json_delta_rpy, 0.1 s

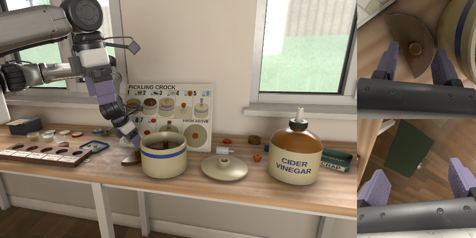R 613 -14 357, 6 8 -100, 72 -69 -1, 94. L 527 297 87, 27 35 -90, 78 -62 0, 54. Base. Camera 926 -468 466, -24 91 -33, 97 25 -3

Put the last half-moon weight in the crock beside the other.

{"left": {"position": {"x": -0.1, "y": 1.5, "z": -9.0}, "grip": 0.43}}
